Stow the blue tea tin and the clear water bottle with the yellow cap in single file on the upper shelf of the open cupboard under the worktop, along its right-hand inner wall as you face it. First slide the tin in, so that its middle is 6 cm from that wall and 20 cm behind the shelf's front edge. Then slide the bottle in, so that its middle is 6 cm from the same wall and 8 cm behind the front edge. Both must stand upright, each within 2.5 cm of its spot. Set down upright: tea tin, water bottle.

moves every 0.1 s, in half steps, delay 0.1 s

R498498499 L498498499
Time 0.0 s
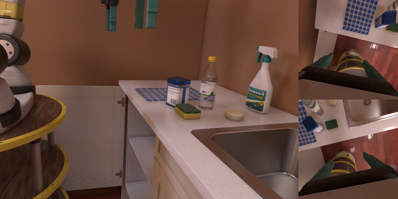C515 R496493411500600500530500405110e411426390 L457495509500600500530500404110e371425491

L504506500501500498500
L518516501502502492500
R497500501 L536530501503504486500
L551542502505506482500
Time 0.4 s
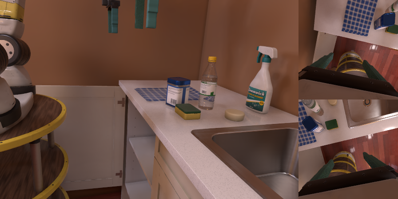C515 R497493411500600500530500404110e411426390 L460498509504600501529500404110e371425491

L564552503507506479500
L573560503507506474500
L576564502506508472500
L579564501507508470500
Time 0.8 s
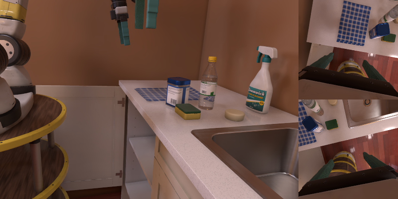C515 R497493412500600500530500404110e411426390 L478513510523597505523500403110e378426492

L579564501507508470500
L579564501507510470500
L572558500504514471500
L564552498503520472500
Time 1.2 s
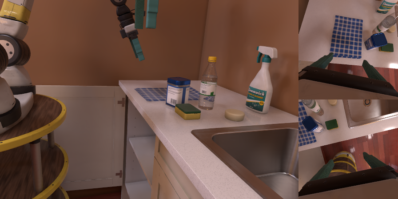C515 R497493412500600500530500404110e411426390 L496527510543590506515500401110e387428494

L555544495503524474500
L543538491502526476500
L537532490501528478500
L532528490499530481500
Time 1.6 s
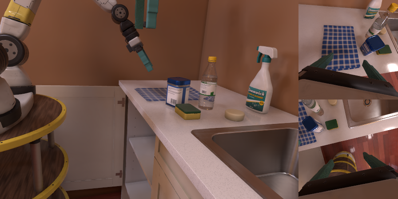C515 R496493412500600500530500404110e411426390 L506536508559581497495500400110e393432502

L525526491496530482500
L522522489496530482500
L520516488495532484500
L518514487494532486500
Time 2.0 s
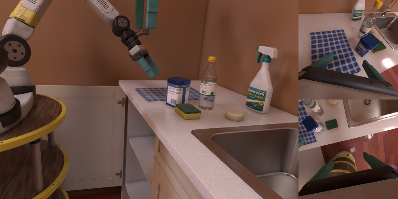C515 R496493412500600500530500404110e411426390 L512542505565573481472500404110e395442522

L516514488494532486500
L514516487494532486500
L514516487493532487500
L512514486493532487500
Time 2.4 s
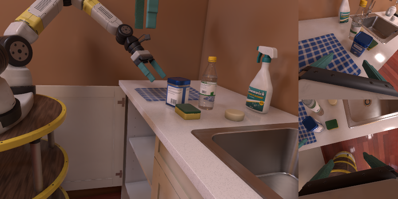C515 R496493412500600500530500405110e411426390 L516545503565566462449500414110e395458542

L510514485490532488500
L510516485490532488500
L510516485490532488500
L510516485490530490500
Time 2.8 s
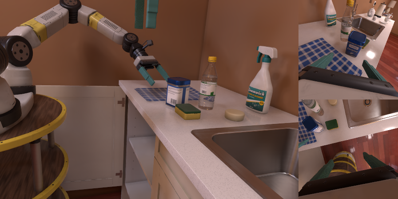C515 R496493412500600500530500404110e411426390 L519549500558557442429500429110e398478555

L509514487490528493500
L507512488492526494500
L503508490494516494500
L500502496496506498500
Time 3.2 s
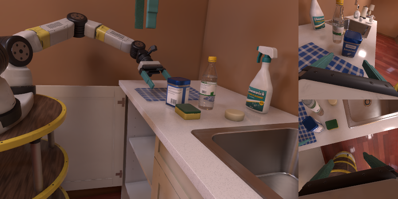C515 R497493412500600500530500404110e411426390 L521552498549550429418500443110e403492559

hold
hold
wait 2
L499498497
L497496496
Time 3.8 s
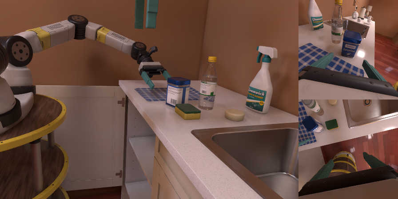C515 R496493412500600500530500404110e411426390 L521552498549550428417500444110e404493559

L497496496
hold
hold
L507502488
L516508475500502500500
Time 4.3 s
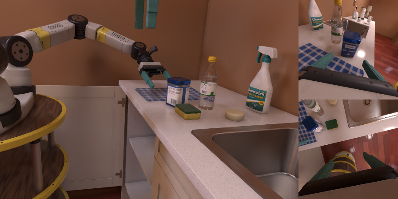C515 R496493412500600500530500404110e411426390 L521552496549550428417500444110e404492558

L526514460
L534516450
L536514445501502498500
L536514446501502498495
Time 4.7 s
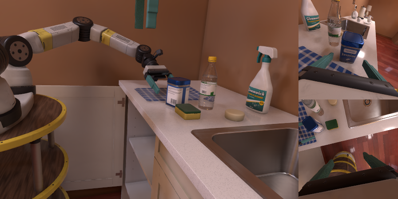C515 R497493412500600500530500404110e411426390 L527555488548550428417500445110e411495556

L531510451
L528504456502500501493
L522502464
L514502474
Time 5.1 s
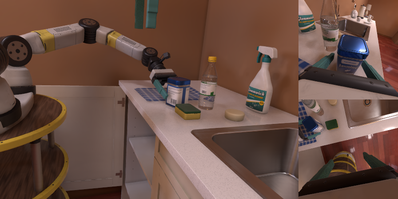C515 R497493412500600500530500404110e411426390 L535557476547551427416500446103e422496549

L507500488
L500498496
hold
L498498499500500500460
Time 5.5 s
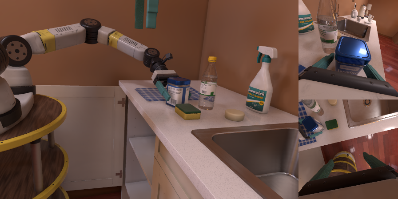C515 R496493412500600500530500404110e411426390 L536558475547551428416500446103e423497548

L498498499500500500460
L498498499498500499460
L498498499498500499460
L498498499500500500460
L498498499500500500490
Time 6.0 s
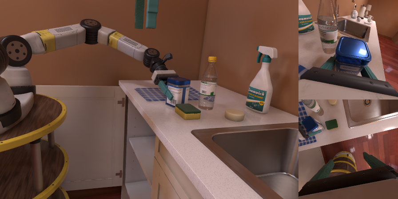C515 R496493412500600500530500404110e411426390 L536558475547550427416500446075e423497548

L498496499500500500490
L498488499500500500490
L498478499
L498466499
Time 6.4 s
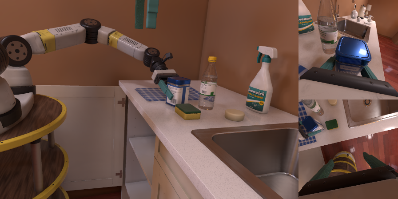C515 R497493412500600500530500404110e411426390 L536556475547550427416499446075e423496548

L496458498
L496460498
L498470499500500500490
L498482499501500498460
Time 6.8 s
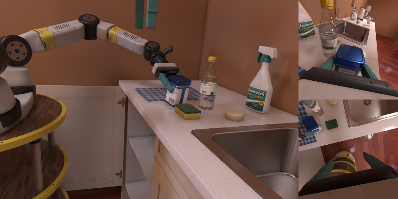C515 R496493412500600500530500404110e411426390 L536548475547550427416500446079e422491547

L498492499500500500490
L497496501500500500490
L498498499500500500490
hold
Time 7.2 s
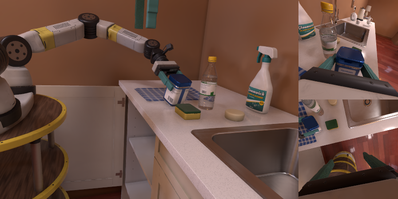C515 R496493412500600500530500404110e411426390 L536547475547550427416500446081e422490547

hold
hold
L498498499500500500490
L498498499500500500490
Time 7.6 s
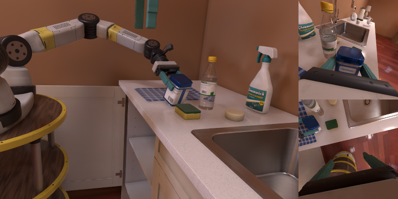C515 R497493412500600500530500404110e411426390 L536548475547550427416500446074e422490547

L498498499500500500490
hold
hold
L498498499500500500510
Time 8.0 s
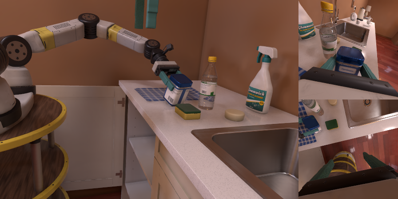C515 R496493412500600500530500404110e411426390 L536548475547550427416500446074e422490547

L498498499500500500504
L496504500
L494514503
L492520507
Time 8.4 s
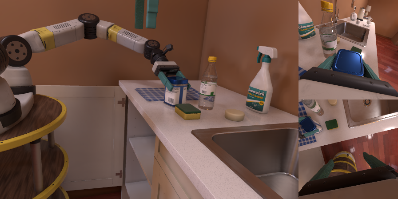C515 R496493412500600500530500404110e411426390 L536548475547550427416500446084e422491547

L494522508
L490532510
L489536512
L492536511500500500504
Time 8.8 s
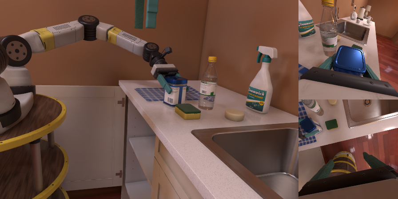C515 R496493412500600500530500404110e411426390 L535552476547550427416500446081e421493548

L493534510
R496498498 L493518505
hold
hold
